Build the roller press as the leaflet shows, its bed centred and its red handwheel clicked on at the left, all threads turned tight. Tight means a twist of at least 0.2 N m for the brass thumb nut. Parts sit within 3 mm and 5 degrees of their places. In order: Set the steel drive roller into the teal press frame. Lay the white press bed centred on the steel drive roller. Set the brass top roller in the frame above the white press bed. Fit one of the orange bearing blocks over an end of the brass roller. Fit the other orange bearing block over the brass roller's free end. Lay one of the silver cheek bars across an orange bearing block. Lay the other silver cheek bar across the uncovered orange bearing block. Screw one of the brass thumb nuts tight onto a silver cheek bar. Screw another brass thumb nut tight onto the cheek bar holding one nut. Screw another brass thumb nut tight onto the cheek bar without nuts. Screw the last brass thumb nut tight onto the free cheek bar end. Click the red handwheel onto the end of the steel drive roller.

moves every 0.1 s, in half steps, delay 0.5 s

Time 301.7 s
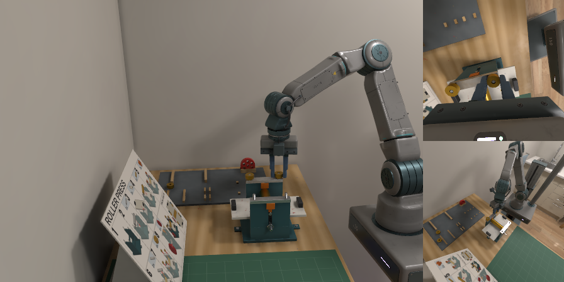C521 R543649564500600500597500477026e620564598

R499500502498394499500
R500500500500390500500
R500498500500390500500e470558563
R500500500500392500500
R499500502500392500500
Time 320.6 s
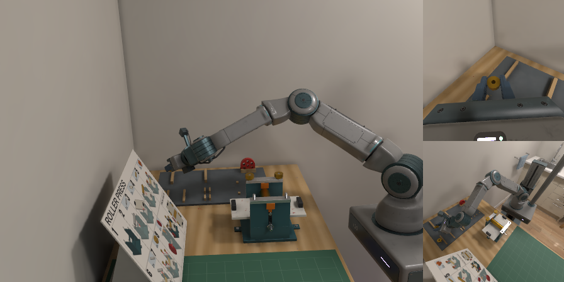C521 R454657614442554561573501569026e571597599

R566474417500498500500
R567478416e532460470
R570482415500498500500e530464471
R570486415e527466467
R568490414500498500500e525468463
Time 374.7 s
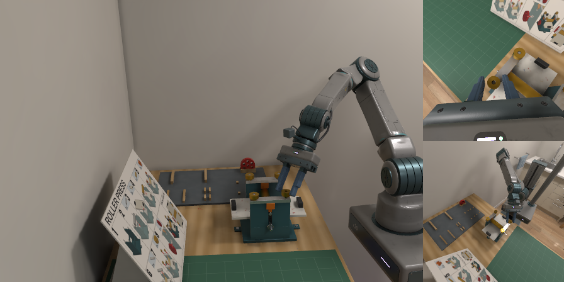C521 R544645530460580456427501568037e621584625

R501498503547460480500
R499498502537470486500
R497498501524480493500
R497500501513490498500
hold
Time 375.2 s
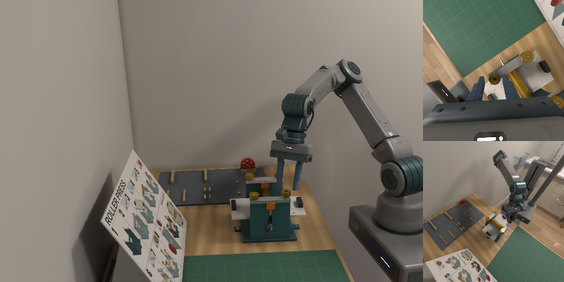C521 R545643531489597477410500543037e605584619

R500500500
hold
R500502500500500500500
R500510500500498500500
R501520503
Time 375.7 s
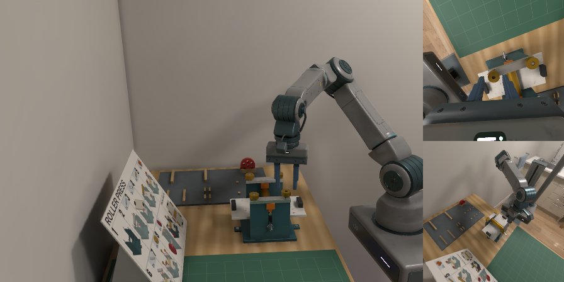C521 R545643531500600500403500523037e594579605

R501526503
R500526500
hold
R500504500
hold
R500500500500500500478
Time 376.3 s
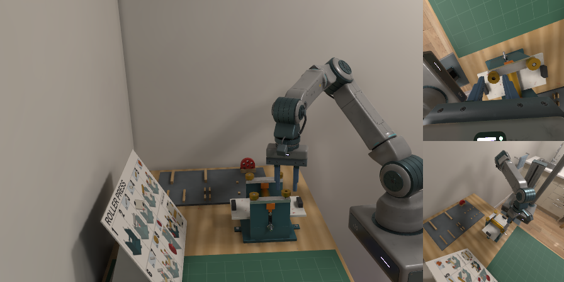C521 R545645531500600500402500522037e593580605

hold
hold
hold
hold
hold
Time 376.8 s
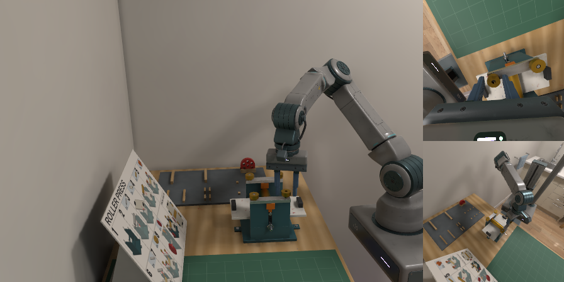C521 R545648531500600500402500522037e593581606

R500500500500544500500
R500500500500590500500
R500502500500612500500
R500502500501612498500
R500502500501612498500
R500502500500612500500e536462451
R500502500502612501500e519482474
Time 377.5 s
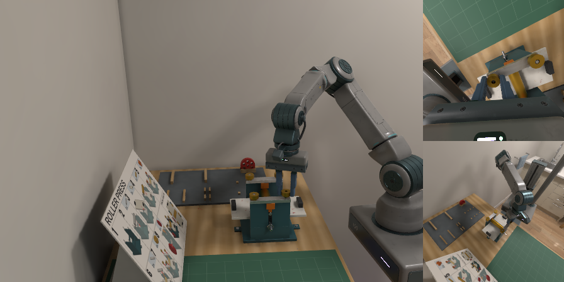C521 R545648531500600500414500551026e596576602

R500502500500612500500e502498496
R500502500500612500500e496502503
R500502500501612498500e497500501
R500502500500612500500e498500499
R500502500500612500500e501500498
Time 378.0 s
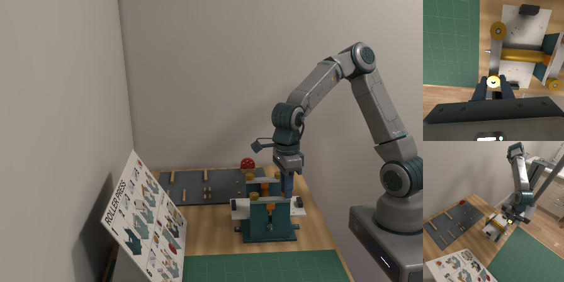C521 R545648531500600500500500600026e606565590

R500502500501610498500e499500497
R500502500501604498500e497502501
R502502501500566500500e495502504
R502502501500524500510
R502502501501504498509
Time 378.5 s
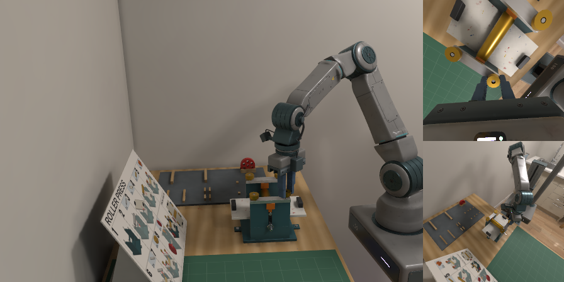C521 R545648531499600500586501551026e606565590

hold
hold
R500498500500492500500
R500498500500454500500
R498500499500412500500e463542550
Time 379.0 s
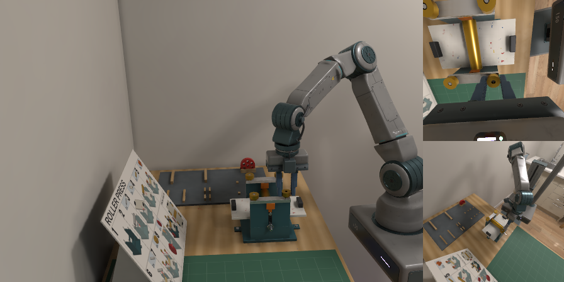C521 R545648531500600500600500504035e606565590

R499500502500392500500
R499500502500388500500
R500500500500388500500e450558550
R500500500500388500500
R500500500500388500500
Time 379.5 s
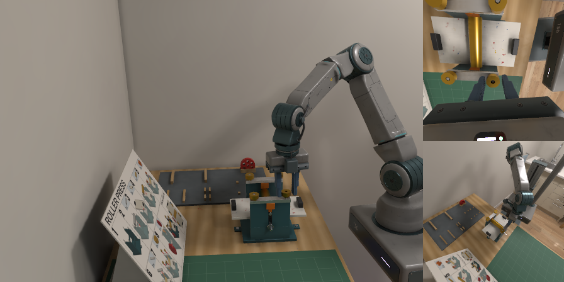C521 R545648531500600500597500526035e605566592

R500500500500390500500e453564531
R499500502500390500500
R499500502500388500500
R500500500500388500500e457562515
R500500500500388500500
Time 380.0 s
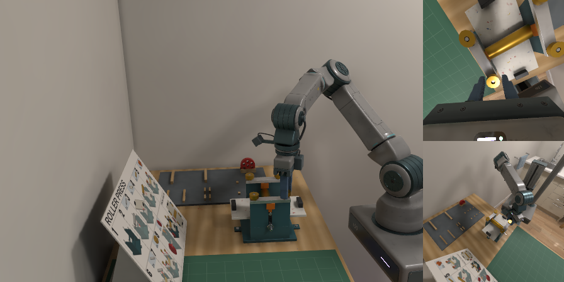C521 R545648531500600500527500596035e592581606

R499500502500388500500e459562507
R501500498500388500500e476534503
R501502498501390498500e494506499
R500500500502390501500e496504498
R500500500500388500500e498504499
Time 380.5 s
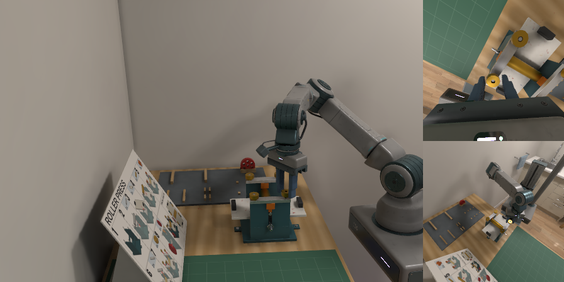C521 R545648531499600500432500573035e580598612

R500500500500388500500e502498501
R500500500500388500500e500498500
R500500500500388500500e500500500
R500500500501388498500e504494497
R500498500500388500500e498502499
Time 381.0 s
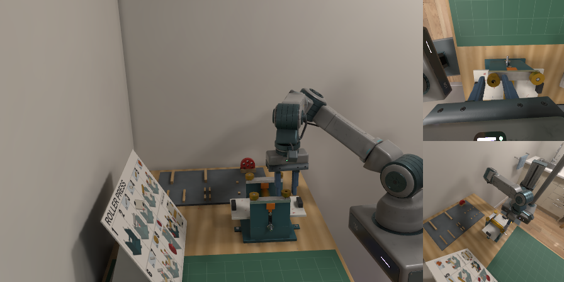C521 R545649531500600500405500470035e575606613

R500500500500388500500e496506500
R500502500500388500500e500498500
R500500500502388501500e505492498
R500498500500388500500e498504499
R500500500500388500500
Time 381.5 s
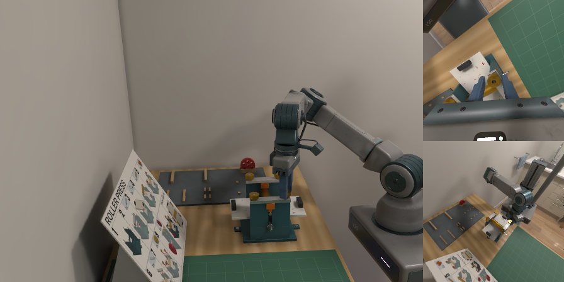C521 R545648531500600500476500403035e575606613

R500500500500396500500
R500500500502434501500
R500500500500474500500
hold
hold
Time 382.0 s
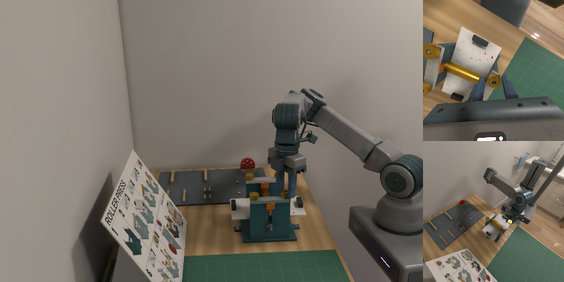C521 R545648531500600500571500430035e574608613

R500500500502502501480
hold
hold
R499500502500500500500
hold
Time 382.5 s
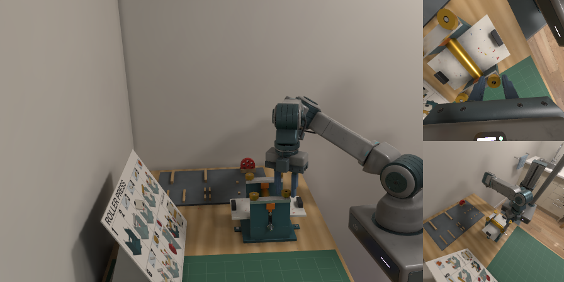C521 R545648531500600500589500454035e571613613

hold
R499500502500546500500
R499500502500592500500
R499500502500612500500e534446500
R497500501500612500500
R497500501500614500500
R497500501500614500500
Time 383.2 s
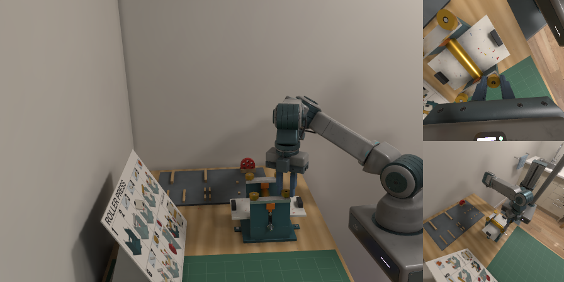C521 R545648531500600500587500451026e572610613

R499500502500614500500
R499500502500614500500
R499500502500614500500
R499500502500614500500
R499502502502614501500
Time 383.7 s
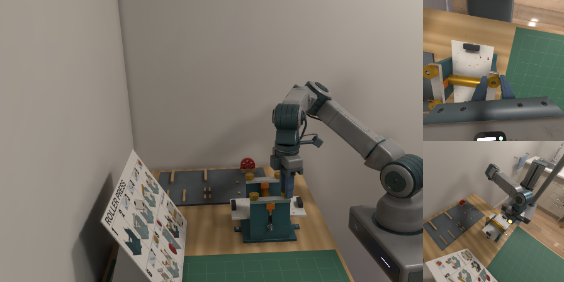C521 R545648531500600500516500401026e580598612

R499502502502608501500
R499502502500584500500
R501502503500556500500
R501502503502542501500
R501502503500538500500
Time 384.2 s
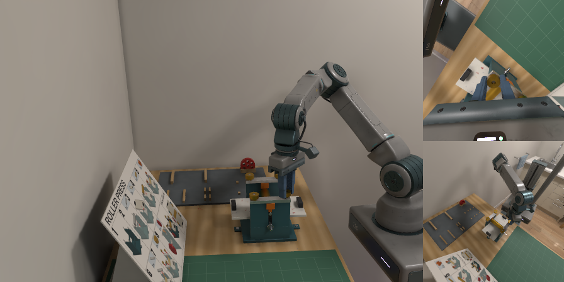C521 R545648531500600500417500444026e594579604

R501502503501538498500
R501502503501542498500
R501502503503568499500
R501502503503590499500e522476469
R501502503500580500500e514486483
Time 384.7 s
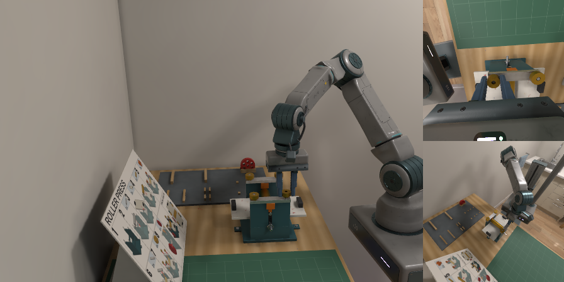C521 R545648531500600500400500502026e601571598

R502502501500554500500e505496496
R502502501501540498500e499500502
R502502501501538498500e501498498
R502502501500538500500e501498498
R502502501500538500500e498502504
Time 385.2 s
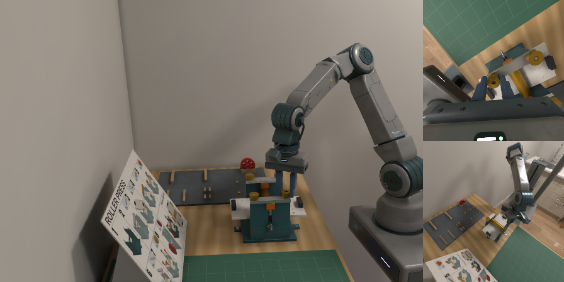C521 R544648531500600500417500556026e606566591

R502502501501538498500
R502502501501538498500e501500498
R502502501500538500500e498504504
R502502501500536500500
R502502501501536498500e501498498
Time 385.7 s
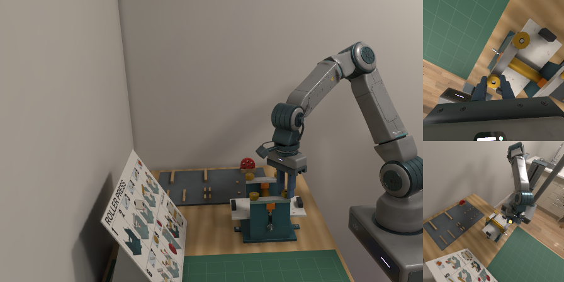C521 R544648531499600500444500583026e606565591

R502502501501542498500e496502503
R502502501500568500500e499500502
R502502501500596500500e501498498
R503502499501610498500e502498496
R503502499501612498500e502498496
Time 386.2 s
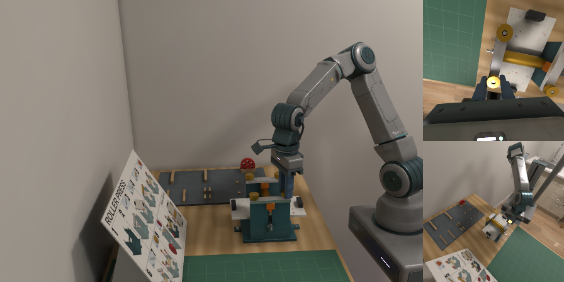C521 R544648531499600500475500597026e606565590

R503502499500612500500e501498498
R503502499500612500500e499498497
R503502499501612498500e499500497
R503502499501606498500e497502501
R501502498500568500500e496504503
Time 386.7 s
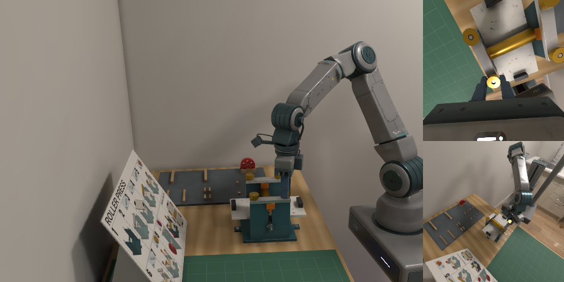C521 R544648531499600500540500592026e606565590

R501502498500526500510
R501502498500504500509
hold
hold
R500500500500492500500
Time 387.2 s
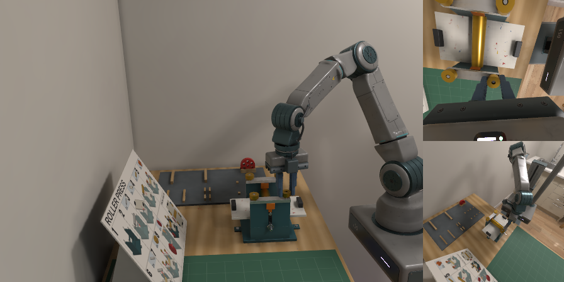C521 R545648531499600500599501515026e607564589

R500500500500454500500
R500500500500412500500
R499500502500392500500e451552560
R499500502500388500500
R500500500500388500500
